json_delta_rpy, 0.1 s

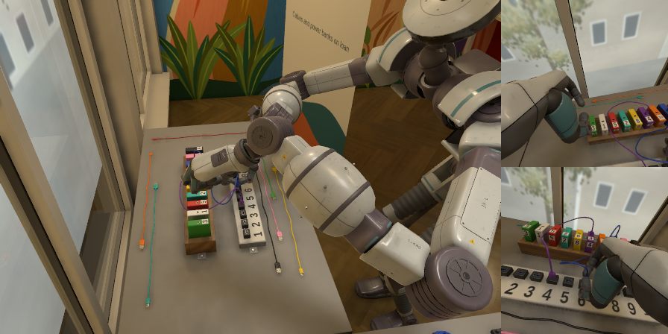R 707 -23 53, 12 36 -92, 98 -17 7, 0, tips 24 45 134, 27 67 136, 9 56 78. L 807 190 239, 12 -35 -93, -98 -17 -6, 6, tips 24 -39 133, 26 -78 135, 9 -54 93. Base. Camera 811 942 880, -12 -78 -61, -99 15 0

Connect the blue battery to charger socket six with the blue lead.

{"right": {"position": {"x": 0.0, "y": 0.0, "z": -0.9}}}
